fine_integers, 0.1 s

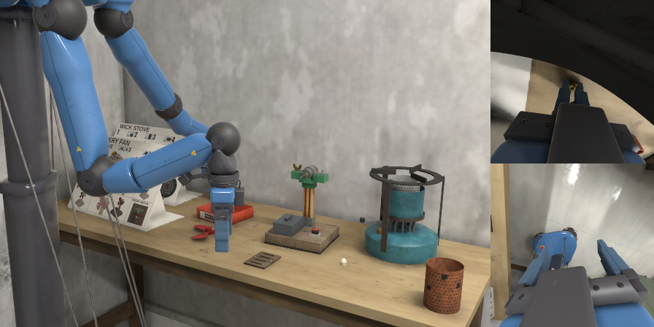R 444 -293 210, 0 0 -100, 0 -100 0, 94. L 331 652 16, 0 0 -100, 94 -33 0, 13. Base. Camera 541 -1464 666, -4 97 -24, 100 4 0
44402,-29304,20995,31409,-1,35,9400,33116,65204,1620,-25650,-18109,45,1305,0,0,0

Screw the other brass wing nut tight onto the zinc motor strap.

44413,-29311,20989,31410,-1,38,9400,33124,65212,2305,-25650,-18109,33,45,-9,5,2
